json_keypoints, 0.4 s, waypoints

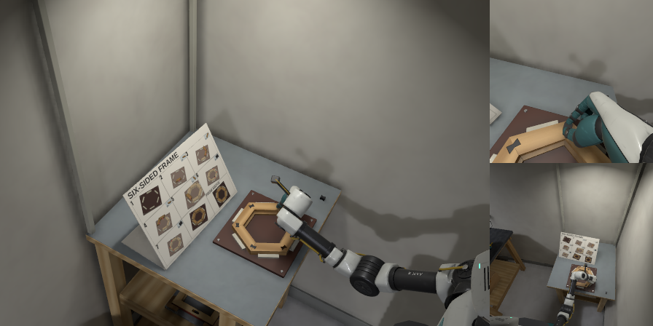R 631 -427 51, 45 -4 -89, -15 -99 -3, 0, tips 15 36 125, 16 55 126, 7 44 67, -10 41 59, -22 40 54. Base. Camera 318 718 1390, 27 -66 -70, -89 -44 7
{"arm": {"points": [576.7, -422.4, 158.3, 632.0, -417.4, 51.4, 629.0, -437.2, 50.9], "thumb": [15.5, 35.6, 124.9], "index": [16.2, 54.6, 125.7], "middle": [6.8, 43.8, 66.7], "ring": [-9.8, 41.2, 59.4], "little": [-21.6, 40.0, 53.9]}, "base": [0.0, 0.0, 0.000]}

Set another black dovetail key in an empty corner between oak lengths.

{"arm": {"points": [575.9, -422.3, 155.2, 631.2, -417.4, 48.3, 628.3, -437.2, 47.8], "thumb": [16.8, 41.8, 123.4], "index": [17.2, 48.2, 123.5], "middle": [6.8, 43.9, 66.9], "ring": [-9.9, 41.1, 59.5], "little": [-21.4, 40.0, 54.0]}}
